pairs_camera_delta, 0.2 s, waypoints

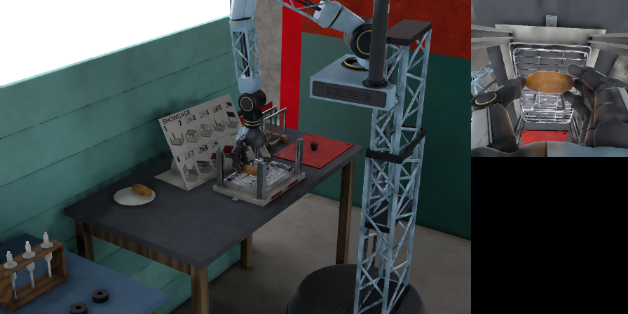R 64 41 2834, 0 91 41, -81 -24 53, 91, tips 0 -57 176, 30 41 177, 0 57 178, -30 40 177. Base. Camera 1275, 0 -92 -40

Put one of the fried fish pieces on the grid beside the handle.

position x=-1 y=+2 z=+1 rotation rx=-0.3 ry=-0.1 rz=+0.3 grip=-14 thumb thumb_x=+0 thumb_y=+9 thumb_z=+0 index index_x=+0 index_y=+1 index_z=+0 middle middle_x=+0 middle_y=-14 middle_z=+0 ring ring_x=+0 ring_y=+0 ring_z=+0 | base forward=+0 left=+0 turn_left=+0.0
